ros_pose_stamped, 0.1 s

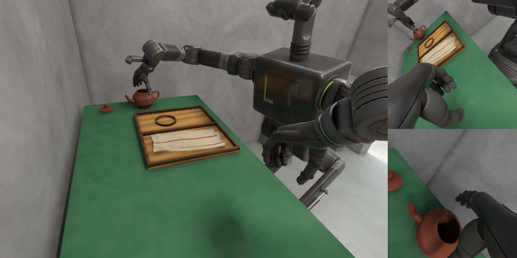R 481 -495 88, -1 0 -100, 14 -99 0, 96, tips 15 -25 116, 21 117 117, 4 117 119, -12 117 115, -28 115 95. L 426 295 174, 0 0 -100, 18 98 0, 40, tips 15 -19 125, 21 -74 125, 4 -74 125, -13 -74 122, -28 -77 109. Base. Camera 788 481 466, -46 -73 -51, -86 51 4
right_pose: {position: {x: 0.4813, y: -0.4948, z: 0.0881}, orientation: {x: -0.998, y: -0.070, z: 0.003, w: 0.002}}
right_gripper: {position: 0.0960}
right_thumb: {thumb_x: 0.0151, thumb_y: -0.0254, thumb_z: 0.1158}
right_index: {index_x: 0.0213, index_y: 0.1172, index_z: 0.1174}
right_middle: {middle_x: 0.0038, middle_y: 0.1175, middle_z: 0.1187}
right_ring: {ring_x: -0.0125, ring_y: 0.1174, ring_z: 0.1145}
right_little: {little_x: -0.0282, little_y: 0.1147, little_z: 0.0945}
left_pose: {position: {x: 0.4261, y: 0.2949, z: 0.1738}, orientation: {x: 0.091, y: 0.996, z: -0.001, w: 0.000}}
left_gripper: {position: 0.0401}
left_thumb: {thumb_x: 0.0148, thumb_y: -0.0191, thumb_z: 0.1246}
left_index: {index_x: 0.0211, index_y: -0.0741, index_z: 0.1252}
left_middle: {middle_x: 0.0039, middle_y: -0.0745, middle_z: 0.1251}
left_ring: {ring_x: -0.0127, ring_y: -0.0743, ring_z: 0.1218}
left_little: {little_x: -0.0275, little_y: -0.0772, little_z: 0.1091}
base: {forward: 0.0000, left: 0.0000, turn_left: 0.000}

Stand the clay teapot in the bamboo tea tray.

right_pose: {position: {x: 0.4810, y: -0.4949, z: 0.0664}, orientation: {x: -0.998, y: -0.070, z: 0.001, w: 0.001}}
right_thumb: {thumb_x: 0.0151, thumb_y: -0.0214, thumb_z: 0.1172}
right_index: {index_x: 0.0213, index_y: 0.1143, index_z: 0.1188}
right_middle: {middle_x: 0.0038, middle_y: 0.1160, middle_z: 0.1191}
right_ring: {ring_x: -0.0126, ring_y: 0.1182, ring_z: 0.1147}
right_little: {little_x: -0.0284, little_y: 0.1150, little_z: 0.0944}
left_pose: {position: {x: 0.4259, y: 0.2951, z: 0.1737}, orientation: {x: 0.091, y: 0.996, z: -0.001, w: 0.000}}
left_gripper: {position: 0.0399}
left_thumb: {thumb_x: 0.0147, thumb_y: -0.0191, thumb_z: 0.1245}
left_middle: {middle_x: 0.0039, middle_y: -0.0748, middle_z: 0.1249}
left_ring: {ring_x: -0.0127, ring_y: -0.0745, ring_z: 0.1219}
left_little: {little_x: -0.0273, little_y: -0.0772, little_z: 0.1087}
base: {forward: 0.0000, left: -0.0001, turn_left: 0.000}
